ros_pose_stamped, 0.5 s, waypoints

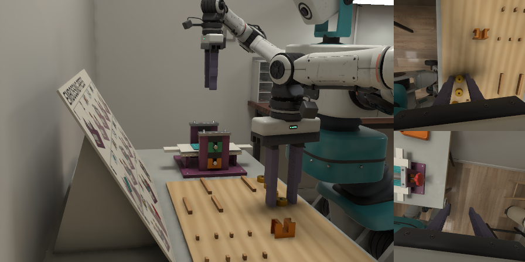R 314 -326 991, 0 0 -100, 1 -100 0, 60. L 292 263 822, 0 0 -100, 98 19 0, 38. Base. Camera 602 976 1122, -18 -96 -21, -98 18 2
right_pose: {position: {x: 0.3138, y: -0.3264, z: 0.9910}, orientation: {x: -1.000, y: -0.004, z: 0.002, w: 0.002}}
right_gripper: {position: 0.0599}
left_pose: {position: {x: 0.2916, y: 0.2627, z: 0.8221}, orientation: {x: -0.636, y: -0.772, z: 0.000, w: 0.002}}
left_gripper: {position: 0.0377}
base: {forward: 0.0000, left: 0.0000, turn_left: 0.000}

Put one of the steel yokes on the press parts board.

right_pose: {position: {x: 0.3136, y: -0.3267, z: 0.9909}, orientation: {x: -1.000, y: 0.001, z: 0.000, w: 0.000}}
left_pose: {position: {x: 0.2956, y: 0.2569, z: 0.8571}, orientation: {x: -0.635, y: -0.773, z: 0.000, w: 0.000}}
base: {forward: 0.0001, left: 0.0000, turn_left: 0.000}
